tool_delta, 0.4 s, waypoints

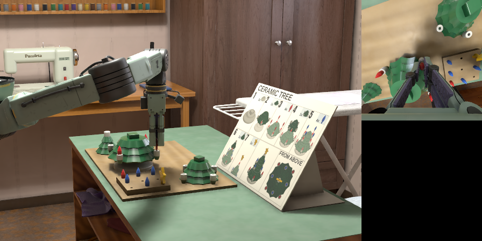R -75 428 1663, 0 100 0, 9 0 -100, 10. Base. Camera 535, 0 22 98, 100 0 0

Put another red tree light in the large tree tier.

R500500514500500500490
